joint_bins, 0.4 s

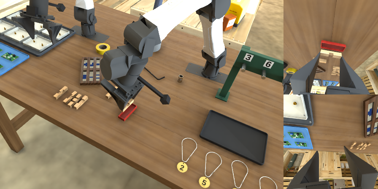R joints 1 -13 117 51 89 -13, 336 -301 119, 42 3 -91, -24 97 -7, 75. L joints 30 29 84 59 71 -69, 410 84 45, -5 -34 -94, 99 -16 0, 59. Camera 865 284 593, -66 -23 -71, -40 91 9

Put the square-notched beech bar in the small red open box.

128 128 128 128 128 128 255 123 132 139 115 127 124 188
